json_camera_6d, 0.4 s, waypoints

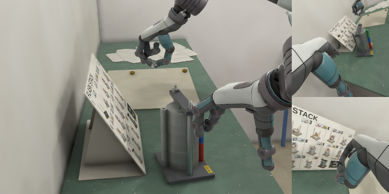R 28 -105 1311, 1 93 38, -92 -14 37, 5, tips 24 39 134, 28 73 136, 9 56 79. L 169 87 751, 0 83 56, 70 40 -60, 119, tips 22 14 152, 30 -130 154, 6 -130 154. Base. Camera 620, -4 -93 -36
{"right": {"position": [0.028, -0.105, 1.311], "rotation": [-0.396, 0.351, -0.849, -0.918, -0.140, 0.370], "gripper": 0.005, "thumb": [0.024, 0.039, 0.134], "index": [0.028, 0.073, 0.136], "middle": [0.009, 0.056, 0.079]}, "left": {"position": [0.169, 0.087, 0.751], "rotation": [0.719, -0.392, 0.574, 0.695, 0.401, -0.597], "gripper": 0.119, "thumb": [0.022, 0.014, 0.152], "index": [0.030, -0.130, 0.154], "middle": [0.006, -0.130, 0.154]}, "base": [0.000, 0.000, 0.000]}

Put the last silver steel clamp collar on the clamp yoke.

{"right": {"position": [0.068, -0.076, 1.166], "rotation": [-0.443, 0.348, -0.826, -0.896, -0.153, 0.416], "gripper": 0.000, "thumb": [0.025, 0.051, 0.129], "index": [0.029, 0.062, 0.131], "middle": [0.009, 0.056, 0.079]}, "left": {"position": [0.169, 0.087, 0.751], "rotation": [0.719, -0.392, 0.574, 0.695, 0.402, -0.595], "gripper": 0.119, "thumb": [0.022, 0.014, 0.152], "index": [0.030, -0.130, 0.154], "middle": [0.006, -0.130, 0.154]}, "base": [0.000, 0.000, 0.000]}
